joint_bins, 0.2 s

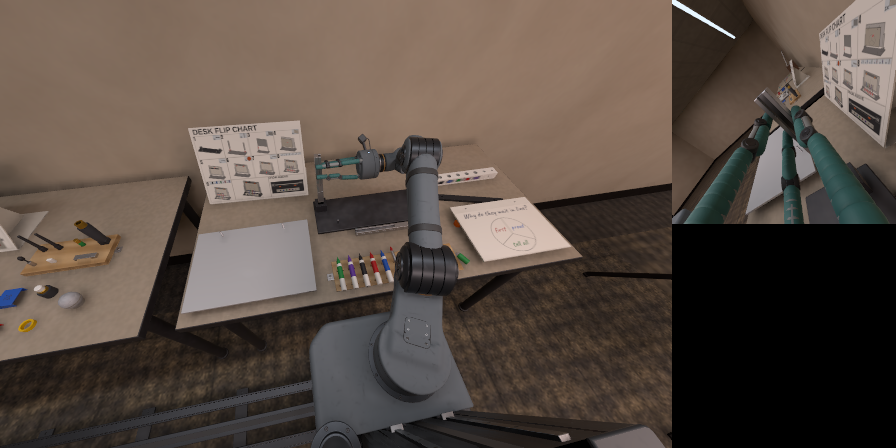R joints 26 -11 66 72 34 125 -2, 644 101 218, 0 100 0, 100 0 -1, 33. Torso joints 687. Base. Camera 14 156 734, 60 -11 -79, -17 -98 0

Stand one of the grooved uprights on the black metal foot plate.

127 127 135 116 123 133 126 0 128 128 128 128
